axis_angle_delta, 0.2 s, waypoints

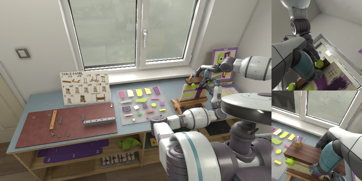R 797 -192 323, -5 34 -94, 99 14 0, 54, tips 20 15 153, 29 88 155, 6 89 154. L 742 -256 321, 98 15 -9, -12 16 -98, 36, tips 21 -29 153, 34 -86 154, 9 -85 155. Base. Camera -179 419 1112, 74 -8 -67, -9 -100 2

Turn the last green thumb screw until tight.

right position: 0.0 0.0 0.0; rotation: 0.00 0.02 -1.00 0.2; gripper: 3.9; thumb: 0.4 3.4 -0.6; index: 0.0 -2.1 -0.5; middle: 0.0 -1.2 -0.4
left position: -0.2 1.9 -0.6; rotation: -0.02 -0.98 0.18 0.2; gripper: 3.6; thumb: 0.0 0.0 0.0; index: 0.0 0.0 0.0; middle: 0.0 -0.1 0.0
base: 0.0 0.0 0.0
